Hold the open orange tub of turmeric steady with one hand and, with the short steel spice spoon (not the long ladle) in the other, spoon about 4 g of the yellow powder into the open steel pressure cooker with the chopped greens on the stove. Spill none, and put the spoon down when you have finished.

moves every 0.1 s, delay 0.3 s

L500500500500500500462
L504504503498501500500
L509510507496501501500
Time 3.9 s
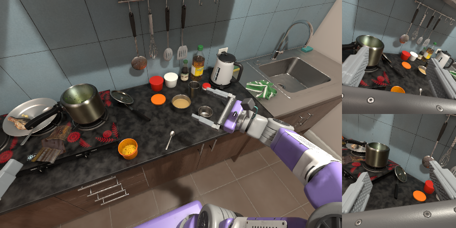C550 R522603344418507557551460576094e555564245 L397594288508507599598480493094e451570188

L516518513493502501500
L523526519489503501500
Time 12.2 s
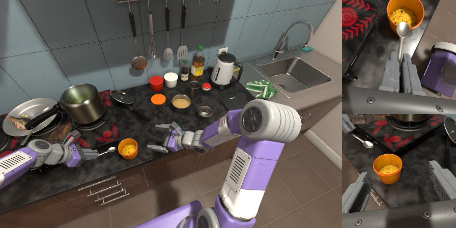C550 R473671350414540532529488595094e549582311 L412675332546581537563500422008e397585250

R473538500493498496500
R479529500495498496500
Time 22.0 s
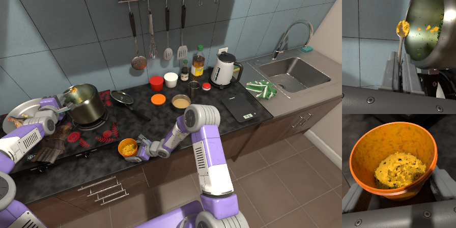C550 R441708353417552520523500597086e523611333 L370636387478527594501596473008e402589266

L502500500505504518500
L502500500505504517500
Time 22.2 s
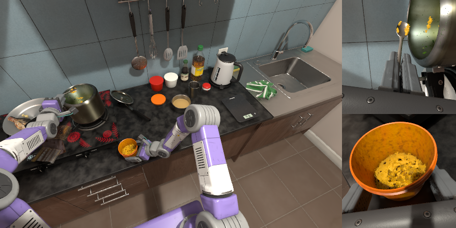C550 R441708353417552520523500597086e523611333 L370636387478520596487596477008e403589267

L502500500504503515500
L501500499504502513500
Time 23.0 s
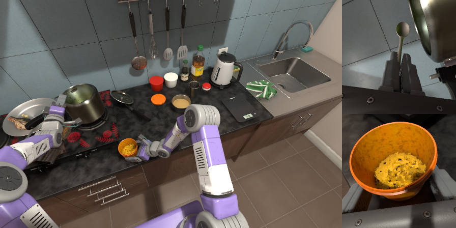C550 R441708353417552520523500597086e523611333 L371636386482501598449585490008e403592271

L500499499
L503498495499499497500
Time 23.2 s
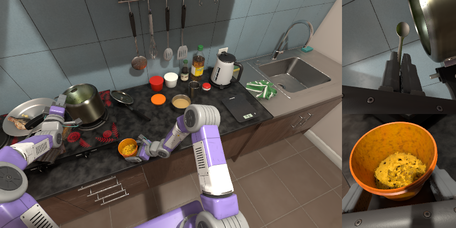C550 R441708353417552520523500597086e523611333 L371636386482501598449585490008e403592271

L507497489498498493500
L512496483497497488500
L515495478497497485500
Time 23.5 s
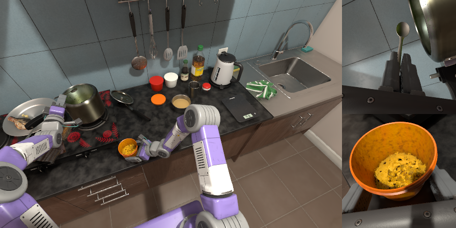C551 R441708353417552520523500597086e523611333 L372636386482502598450586489008e403591270

L517494475496497483500
L517493474496496482500
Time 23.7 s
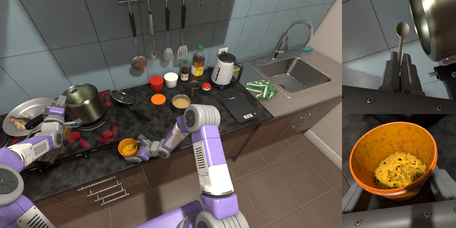C550 R441708353417552520523500597086e523611333 L374635382480505598458590486008e404588267

L517495476495496482500
L515498478495497482500
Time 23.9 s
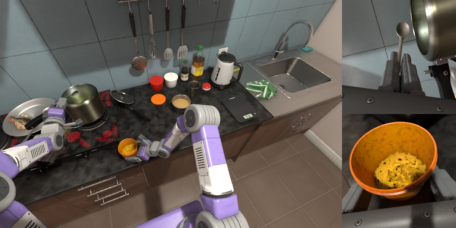C550 R441708353417552520523500597086e523611333 L378634377478511597470594483008e406583262

L511500482495498481500
L508502485495498481500
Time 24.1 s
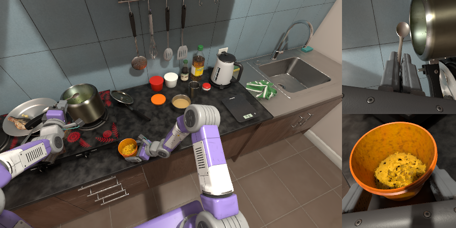C550 R441708353417552520523500597086e523611333 L381633371477517596483596479008e408578256

L507504488494498482500
L505506490494498482500
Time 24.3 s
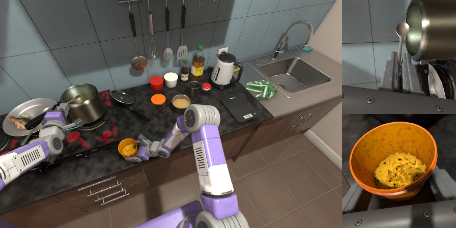C550 R441708353417552520523500597086e523611333 L384633367478524595497597475008e410575252

L503508492494499482500
L502510494495500482500
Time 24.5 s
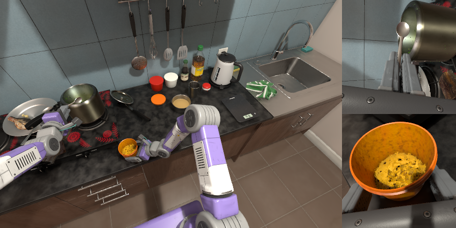C550 R441708353417552520523500597086e523611333 L385633365480529594508596472008e410575250

L502511495494500481500
L502512496494500481500
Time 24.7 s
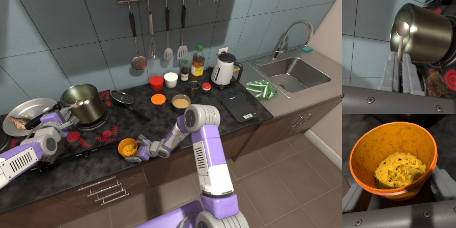C550 R441708353417552520523500597086e523611333 L386635362484537592524591467008e409574246

L502513494494500482500
L502515493494500482500
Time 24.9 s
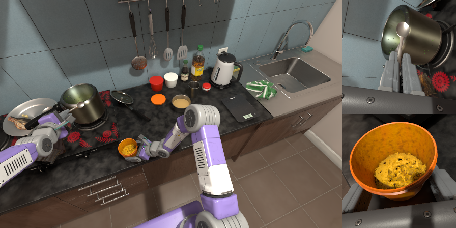C550 R441708353417552520523500597086e523611333 L387638361490543590536586463008e405576244

L504517491494500482500
L506519489494501482500
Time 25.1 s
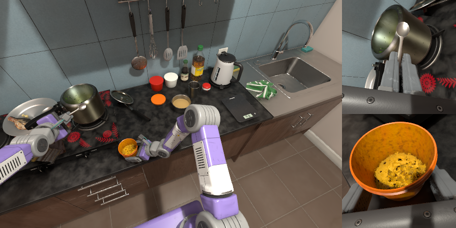C550 R441708353417552520523500597086e523611333 L387641360496548587548578459008e399580241

L509522486494502482500e471533486
L510526484493503482500e473535486
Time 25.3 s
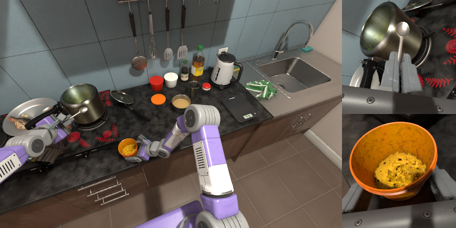C550 R441708353417552520523500597086e523611333 L388643359501552586555571457008e395583240

L511531481493503482500
L513535479493504482500
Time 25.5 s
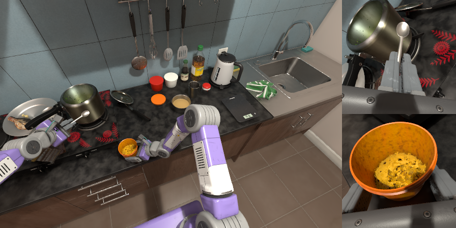C550 R441708353417552520523500597086e523611333 L389648356508555583564561453008e389589237

L514536478493504483500
L514535477493504483500
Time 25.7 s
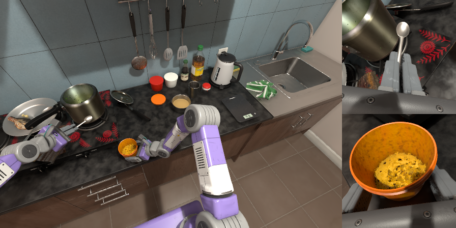C550 R441708353417552520523500597086e523611333 L392655351520558579572546448008e381599233

L514536477492504482500
L514538477492505483500e486542490
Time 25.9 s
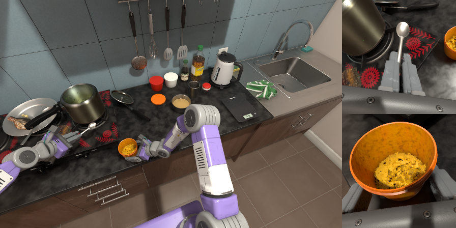C550 R441708353417552520523500597086e523611333 L395663346530559575575534444008e377607230

L512543479493504485500e488545492
L510548483495503487500
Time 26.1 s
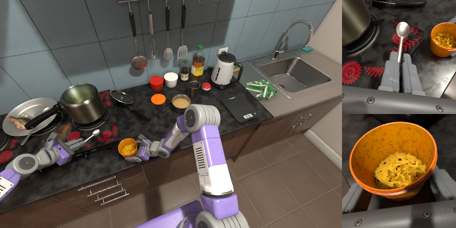C550 R441708353417552520523500597086e523611333 L397669342537559572577524441008e376611229

L507552489497502492500
L503551495498501496500
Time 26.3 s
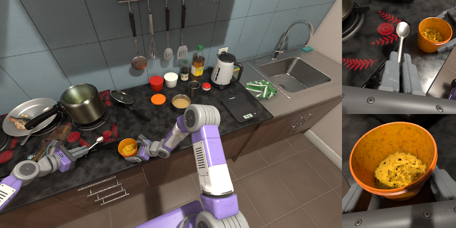C550 R441708353417552520523500597086e523611333 L400680336548557566577508437008e371625226

L501544499
L499535500
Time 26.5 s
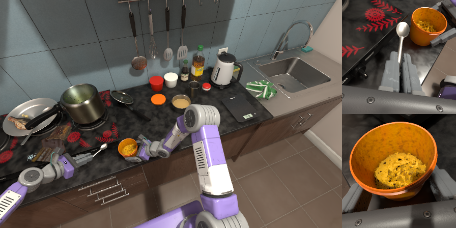C550 R441708353417552520523500597086e523611333 L402688334553555564576502435008e371630225

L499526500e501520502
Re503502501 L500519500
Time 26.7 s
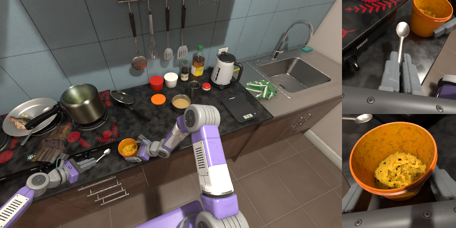C550 R441708353417552520523500597086e523611333 L402699333555555563576500435008e370638226

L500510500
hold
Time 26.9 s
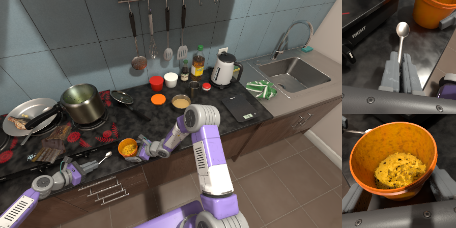C551 R441708353417552520523500597086e523611333 L402706333555555563576500435008e370643227

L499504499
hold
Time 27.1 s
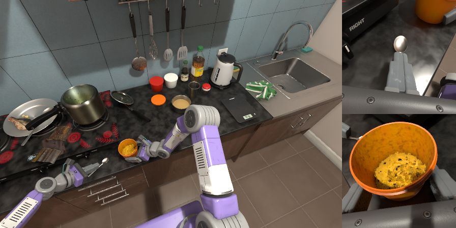C550 R441708353417552520523500597086e523611333 L402708334555554564576500435000e370648228

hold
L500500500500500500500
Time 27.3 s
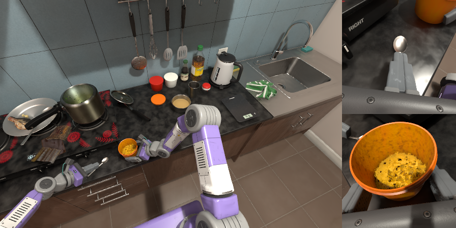C550 R441708353417552520523500597086e523611333 L402709334555554564576500435000e370648227

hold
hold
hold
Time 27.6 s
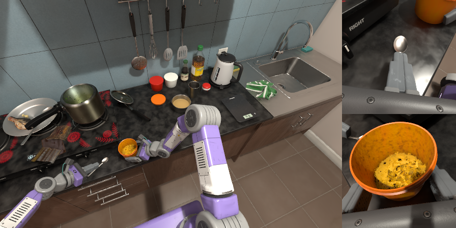C550 R441708353417552520523500597086e523611333 L402709334555554564576500435000e370648227

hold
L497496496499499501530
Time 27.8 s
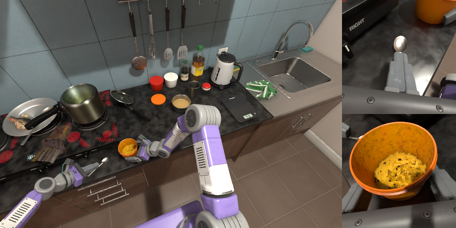C550 R441708353417552520523500597086e524611333 L402708334555554564576500435000e370648227

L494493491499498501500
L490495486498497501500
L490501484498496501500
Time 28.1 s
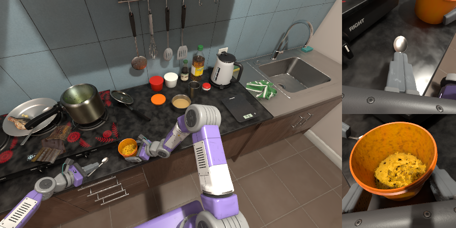C550 R441708353417552520523500597086e524611333 L402708333555554564576500435000e370647226

L493508489498497501500
L498511496
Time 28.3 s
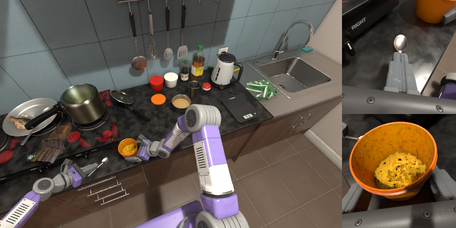C550 R441708353417552520523500597086e524611333 L400707331553555564577500436013e370644224

L499508500
hold
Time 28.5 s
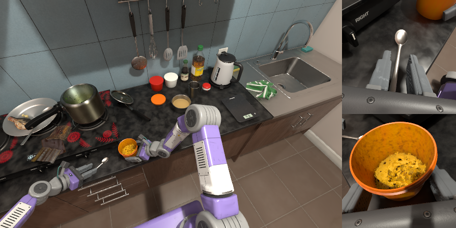C550 R441708353417552520523500597086e524611333 L398708328550557565579500439030e370643221

hold
L500502500
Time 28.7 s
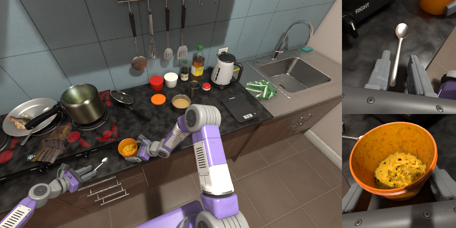C550 R441708353417552520523500597086e524611333 L398710327550557565579500439030e370644221

L500502500500500500470
hold
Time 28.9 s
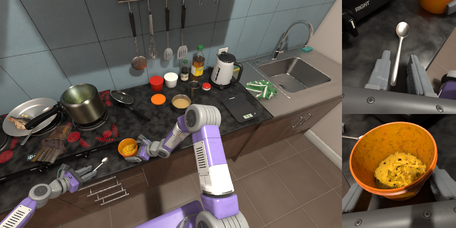C550 R441708353417552520523500597086e523611333 L398710327550557565579500439030e370644222

hold
hold
hold
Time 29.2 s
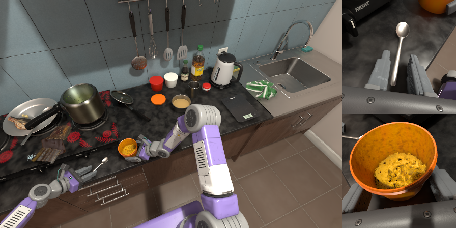C550 R441708353417552520523500597086e523611333 L398710327550557565579500439030e370644221

hold
L500500501
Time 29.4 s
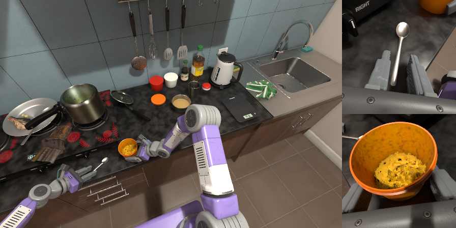C550 R441708353417552520523500597086e523611333 L398710327550557565579500439017e370644221

L500493501
L501486503
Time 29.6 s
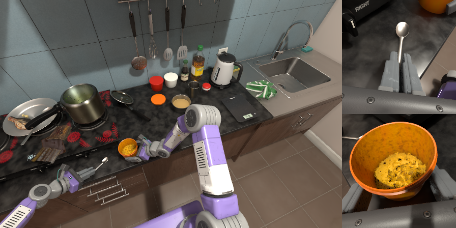C550 R441708353417552520523500597086e523611333 L398710327550557565579500439008e370644221

L506486509500502500500
L510492515500505500500
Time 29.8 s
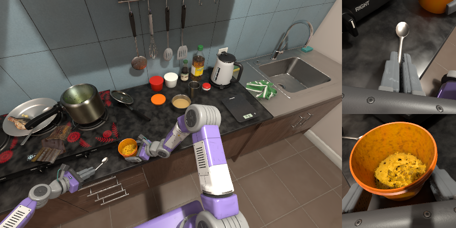C550 R441708353417552520523500597086e523611333 L398710327550557565579500439008e370644221

Re500500500 L510501516500505500500e499507518
L508508512500503500500e500510514
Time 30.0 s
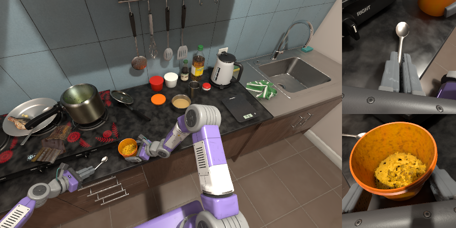C550 R441708353417552520523500597086e524611333 L398707328550557565579500439008e370642222

L504511506e500510508
L502511502e501509504
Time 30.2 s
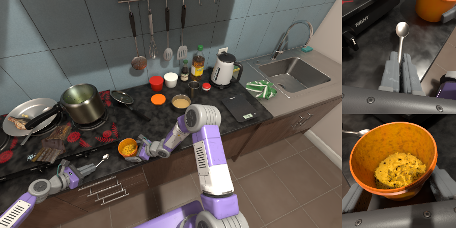C550 R441708353417552520523500597086e523611333 L401705332553557563576500436008e370642227

L500507500
hold
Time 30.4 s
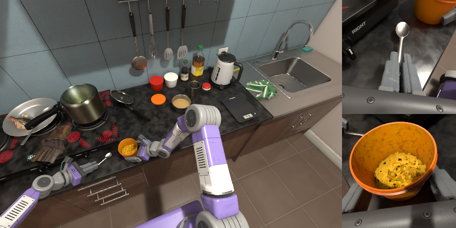C550 R441708353417552520523500597086e524611333 L402707334554557562575500434008e370644229

hold
L500500500
